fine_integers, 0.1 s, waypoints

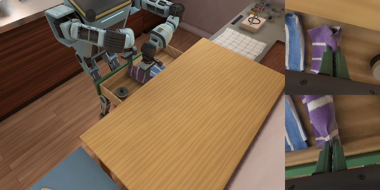R 252 33 845, 15 0 -99, 1 -100 0, 5. L 405 42 842, -1 3 -100, 0 -100 -3, 3. Base. Camera 988 -658 1745, -42 47 -78, 74 68 1
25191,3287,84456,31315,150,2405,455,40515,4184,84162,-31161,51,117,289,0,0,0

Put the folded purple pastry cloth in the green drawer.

25505,-4426,76129,31302,145,2445,242,40812,-3490,75823,-31204,51,52,268,-3,0,-1
